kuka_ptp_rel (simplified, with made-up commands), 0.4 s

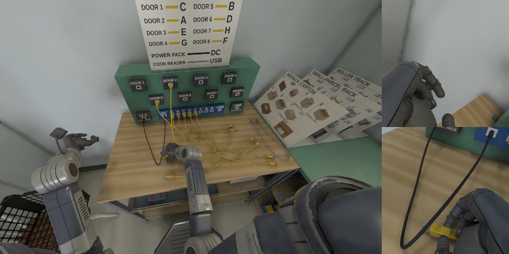R joints 94 -33 -94 90 -1 -57 -6, 477 65 10, -4 47 -88, 99 11 1, 1, tips 18 34 107, 18 57 109, 7 43 67, -10 40 59, -21 40 54. L joints 71 11 -49 122 6 -63 72, 510 351 221, 79 -31 -52, -38 -93 -3, 15, tips 17 -26 107, 17 -68 108, 7 -44 74, -10 -40 66, -21 -39 59. Torso joints 608. Base. Head -9 48. Camera 111 -11 647, 66 -11 -74, -16 -99 0

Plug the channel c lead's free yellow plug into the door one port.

R: PTP_REL {A1 -15.51, A2 -1.33, A3 19.83, A4 15.11, A5 3.76, A6 -10.10, A7 12.23}
R: GRIP(0.4)
R: SET_index({index_x -0.2, index_y -1.1, index_z -0.4})
R: SET_middle({middle_x 0.0, middle_y 1.1, middle_z -3.3})
R: SET_ring({ring_x -0.9, ring_y 1.6, ring_z -1.9})
R: SET_little({little_x -0.6, little_y 1.6, little_z -2.9})
L: PTP_REL {A1 0.03, A2 0.03, A3 0.03, A4 -0.08, A5 0.09, A6 0.05, A7 -0.04}
L: GRIP(15.0)
